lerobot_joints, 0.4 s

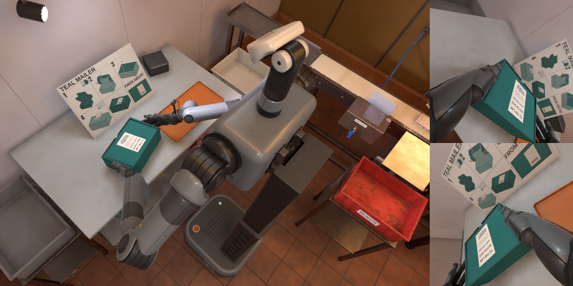R joints 15 19 -50 79 54 -19 79, 521 78 983, -4 98 -21, 82 -9 -57, 27, tips 58 103 74, 33 142 98, 6 152 103, -22 143 98. L joints -3 60 -43 103 148 14 17, 469 227 985, 56 -80 -23, -58 -57 58, 28, tips 58 -103 74, 33 -142 96, 6 -153 101, -22 -144 97. Torso joints 935. Base. Camera -110 472 2156, 27 -42 -87, -74 -67 9
{"right_j1.pos": 15.4, "right_j2.pos": 18.9, "right_j3.pos": -50.4, "right_j4.pos": 79.4, "right_j5.pos": 53.8, "right_j6.pos": -18.8, "right_j7.pos": 79.0, "right_grip.pos": 28, "right_thumb_x.pos": 57.8, "right_thumb_y.pos": 103.1, "right_thumb_z.pos": 73.9, "right_index_x.pos": 33.2, "right_index_y.pos": 141.7, "right_index_z.pos": 98.1, "right_middle_x.pos": 5.6, "right_middle_y.pos": 151.8, "right_middle_z.pos": 102.7, "right_ring_x.pos": -21.8, "right_ring_y.pos": 143.4, "right_ring_z.pos": 97.6, "left_j1.pos": -2.8, "left_j2.pos": 60.4, "left_j3.pos": -42.6, "left_j4.pos": 103.1, "left_j5.pos": 148.2, "left_j6.pos": 13.7, "left_j7.pos": 17.1, "left_grip.pos": 29, "left_thumb_x.pos": 58.1, "left_thumb_y.pos": -103.3, "left_thumb_z.pos": 73.7, "left_index_x.pos": 33.3, "left_index_y.pos": -142.3, "left_index_z.pos": 96.4, "left_middle_x.pos": 5.6, "left_middle_y.pos": -152.6, "left_middle_z.pos": 101.4, "left_ring_x.pos": -21.9, "left_ring_y.pos": -144.1, "left_ring_z.pos": 97.1, "t1.pos": 935.2, "forward.pos": 0.0, "left.pos": 0.0, "turn_left.pos": 0.0}

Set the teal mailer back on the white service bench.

{"right_j1.pos": 7.5, "right_j2.pos": 12.0, "right_j3.pos": -45.6, "right_j4.pos": 81.0, "right_j5.pos": 38.9, "right_j6.pos": -19.5, "right_j7.pos": 85.6, "right_grip.pos": 13, "right_thumb_x.pos": 57.6, "right_thumb_y.pos": 103.4, "right_thumb_z.pos": 74.2, "right_index_x.pos": 33.3, "right_index_y.pos": 140.8, "right_index_z.pos": 98.8, "right_middle_x.pos": 4.6, "right_middle_y.pos": 141.3, "right_middle_z.pos": 112.6, "right_ring_x.pos": -21.8, "right_ring_y.pos": 144.7, "right_ring_z.pos": 96.6, "left_j1.pos": -1.3, "left_j2.pos": 60.6, "left_j3.pos": -41.0, "left_j4.pos": 98.9, "left_j5.pos": 144.4, "left_j6.pos": 2.1, "left_j7.pos": 18.6, "left_grip.pos": 14, "left_thumb_x.pos": 57.8, "left_thumb_y.pos": -103.5, "left_thumb_z.pos": 73.7, "left_index_x.pos": 33.3, "left_index_y.pos": -141.5, "left_index_z.pos": 98.0, "left_middle_x.pos": 4.6, "left_middle_y.pos": -139.7, "left_middle_z.pos": 114.3, "left_ring_x.pos": -21.8, "left_ring_y.pos": -142.0, "left_ring_z.pos": 99.6, "t1.pos": 935.1, "forward.pos": 0.0, "left.pos": 0.0, "turn_left.pos": 0.0}
